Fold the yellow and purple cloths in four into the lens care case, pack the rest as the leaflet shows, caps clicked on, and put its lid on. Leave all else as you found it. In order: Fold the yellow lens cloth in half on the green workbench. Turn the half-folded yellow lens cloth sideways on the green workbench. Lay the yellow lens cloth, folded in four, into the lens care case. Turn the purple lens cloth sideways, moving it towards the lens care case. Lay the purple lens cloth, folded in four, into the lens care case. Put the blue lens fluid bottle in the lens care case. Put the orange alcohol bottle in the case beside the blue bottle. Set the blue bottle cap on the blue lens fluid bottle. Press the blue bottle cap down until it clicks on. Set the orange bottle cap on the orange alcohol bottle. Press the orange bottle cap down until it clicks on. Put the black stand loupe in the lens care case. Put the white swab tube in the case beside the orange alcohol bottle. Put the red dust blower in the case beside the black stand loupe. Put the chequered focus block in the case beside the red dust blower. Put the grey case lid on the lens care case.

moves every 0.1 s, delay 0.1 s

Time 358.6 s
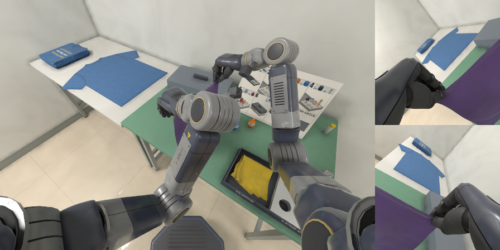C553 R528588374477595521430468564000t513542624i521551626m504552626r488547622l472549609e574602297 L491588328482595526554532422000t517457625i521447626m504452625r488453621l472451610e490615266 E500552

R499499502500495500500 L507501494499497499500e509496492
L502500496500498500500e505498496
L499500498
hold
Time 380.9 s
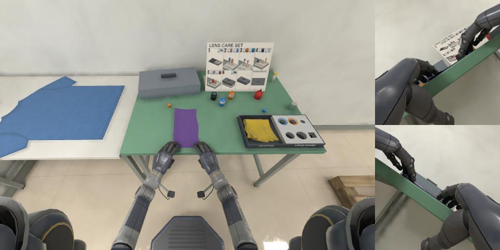C553 R513673336466557575476418552085t515498625i521598625m504599625r487595621l473593608e541631218 L483673336535557574475582448085t515502625i521403625m504402625r487405622l473408608e451631218 E500552

R499498497r500497500l500499500e503500498 L500498498i500505500r500503500l499499500
Rt500500499i500495500m500495500 L500498498t500500499m500505500
R500498498t500501500m500498500r500495500l500497501 L501498498t500496500i500505500m500505500r500504500l499500500
R500498498t500508501i500494501m500496500r500495500l500496502 L501498498t500496500m500505500
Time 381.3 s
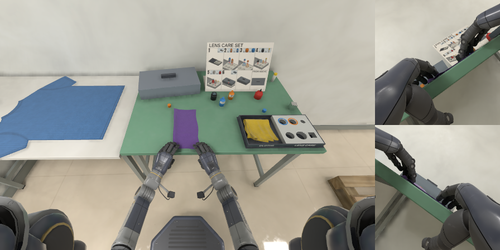C553 R513672336466557574476418552078t515502624i521594625m504594625r487591621l473592608e542631217 L483672336535557574475582448076t515498624i521408625m504407625r487409622l472408608e451631217 E500552

R499498498t500505500i500493500m500495500l500497501 L500498498t500495500m500501500r500504500l500503501
R499498498i500494500m500495500 L500498498t500498500i500504500m500503500
Rt500502499i500495500m500495500r500497500l500497500 L500498498t500497500i500503500m500501500r500505500l500504501
R500499498t500502500i500494500m500495500 L501497498t500493500i500505500m500503500l500504500
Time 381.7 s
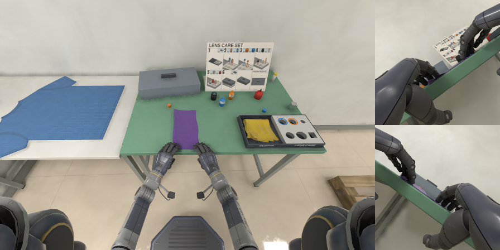C553 R513671335466557574476418552068t515507624i521590625m504590625r487587621l473586610e542630216 L483671335535558574475582448068t515494624i521411625m504410625r487413622l472412609e451631216 E500552

R500498498t500504500i500493500m500495500r500496500l499500499 Lt500496500i500506500m500505500r500504500
R500498498m500495500l499502499 L501498498t500497500
R500498498t500504500i500494500m500495500r500496500 L500498498t500497500i500506500m500505500r500503500l500502500
R499498498i500494500m500495500l499503498 L500498498m500505500
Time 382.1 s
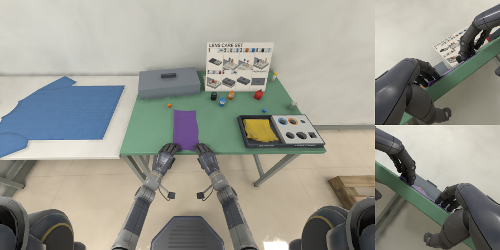C553 R512670335466557574476418552061t515511624i521586625m504586625r487583621l473583611e542630216 L483670335535557574475582448060t515490624i521415625m504414625r487416622l472415609e451631216 E500552

R499498498t500504500i500494500m501495500r500496500l499508498 L501498498t500498500i500502500m500501500r500504500l500504500
Ri500494500m501495500 L501498498t500493500i500504500m500502500r500505500l500504500
R500499498t500504500i500494500m500495500r500496500 L501498498t500496500i500505500m500505500l500504500
R500498498m500495500 L501497498
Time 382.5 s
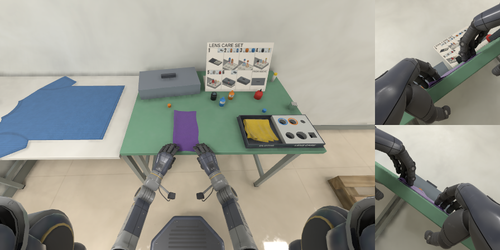C553 R512670334466557575476418552053t515514624i521582625m504582625r487579621l472589609e541630215 L484670334535558574475582448052t515484624i521419625m504417625r487421622l472419609e451630215 E500552

R500498498t500504500i500495500m500495500r500496500 Lt500498500i500505500m500505500r500503500l500503500
R499498498i500495500m500495500 L500498498t500498500i500505500m500505500
R499498498t500503500i500495500m500495500r500496500 L500498498t500496500i500502500m500501500r500504500l500503500
R499498498t500503500i500495500m500494500 L501498498t500498500i500503500m500503500l500503500
